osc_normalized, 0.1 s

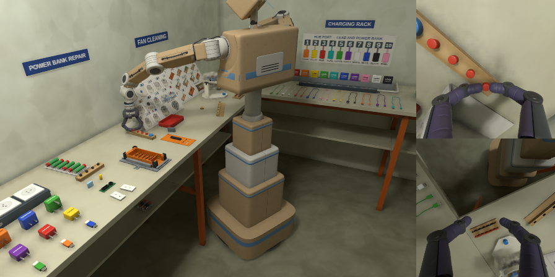R 310 -278 1047, 0 0 -100, 1 100 0, 52, tips 0 -35 146, 0 34 147. L 332 640 869, 0 1 -100, 35 94 1, 10, tips 0 14 129, 0 -12 130. Base. Camera -1205 1113 1587, 75 -48 -46, -56 -83 -4

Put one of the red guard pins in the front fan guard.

[0.000, 0.000, 0.000, 0.000, 0.000, 0.000, 0.17, 0.000, 0.000, 0.000, 0.000, 0.000, 0.000, 0.000, 0.002, 0.048, 0.000, 0.000, 0.000, 1.00, 0.000, 0.000, 0.000, 0.000, 0.000, 0.000, 0.000, 0.000, 0.000]
